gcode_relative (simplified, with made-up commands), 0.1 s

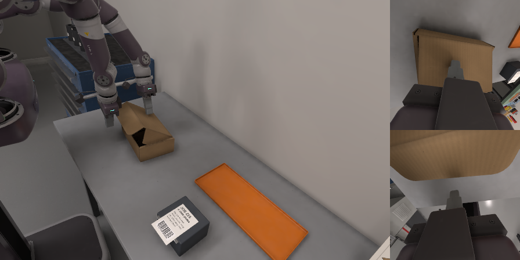R 351 -6 149, -1 19 -98, 1 -98 -19, 0. L 535 34 133, 0 -32 -95, 1 -95 32, 0. Base. Camera 190 -777 683, 49 64 -59, 83 -54 9

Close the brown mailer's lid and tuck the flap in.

T1 G91 G1 X13.9 Y1.7 Z-5.8 A0.0 B0.0 C-1.0 S0.0
T2 G91 G1 X1.4 Y-0.9 Z0.1 A0.0 B0.0 C-1.0 S0.0
